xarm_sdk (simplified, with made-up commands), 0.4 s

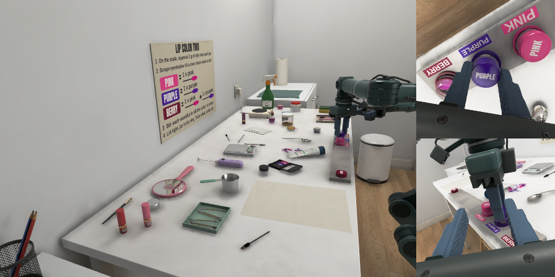R 390 -81 109, 48 88 0, 88 -48 -2, 46. L 462 14 49, 0 0 -100, 67 74 0, 33. Base. Camera 467 1334 458, 41 -85 -32, -91 -42 -5
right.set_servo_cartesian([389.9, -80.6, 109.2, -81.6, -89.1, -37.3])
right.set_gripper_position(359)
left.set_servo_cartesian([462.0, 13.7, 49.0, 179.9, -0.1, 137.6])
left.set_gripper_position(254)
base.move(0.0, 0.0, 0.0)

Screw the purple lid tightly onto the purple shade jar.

right.set_servo_cartesian([397.5, -68.4, 109.1, -85.2, -89.1, -33.7])
left.set_servo_cartesian([458.1, 13.8, 73.1, 180.1, 0.2, 185.1])
left.set_gripper_position(0)
base.move(0.0, 0.1, 0.0)
